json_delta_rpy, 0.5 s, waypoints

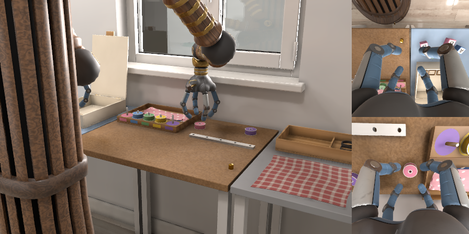R 734 -119 65, -1 0 -100, 70 71 0, 76, tips 0 -48 178, 48 0 179, 0 48 179, -47 0 179. L 359 286 150, 0 0 -100, -71 70 0, 70, tips 0 45 179, 45 0 178, 0 -45 179, -45 0 179. Base. Camera -700 -824 560, 82 48 -30, 50 -87 0

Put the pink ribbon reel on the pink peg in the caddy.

{"right": {"position": {"x": 0.7, "y": -0.4, "z": -16.9}, "rotation": {"roll": -0.2, "pitch": -0.5, "yaw": 0.0}, "thumb": {"thumb_x": 0.0, "thumb_y": 0.1, "thumb_z": -0.2}, "index": {"index_x": 0.4, "index_y": 0.0, "index_z": 0.0}, "middle": {"middle_x": 0.0, "middle_y": -0.1, "middle_z": 0.1}, "ring": {"ring_x": -0.2, "ring_y": 0.0, "ring_z": -0.2}}, "left": {"position": {"x": -0.2, "y": 0.5, "z": -0.3}, "rotation": {"roll": -0.1, "pitch": 0.0, "yaw": 0.0}, "thumb": {"thumb_x": 0.0, "thumb_y": 0.6, "thumb_z": -0.2}, "index": {"index_x": -0.7, "index_y": 0.0, "index_z": -0.3}, "middle": {"middle_x": 0.0, "middle_y": -0.5, "middle_z": -0.5}, "ring": {"ring_x": -0.4, "ring_y": 0.0, "ring_z": -0.1}}, "base": {"forward": 0.1, "left": 0.0, "turn_left": 0.0}}
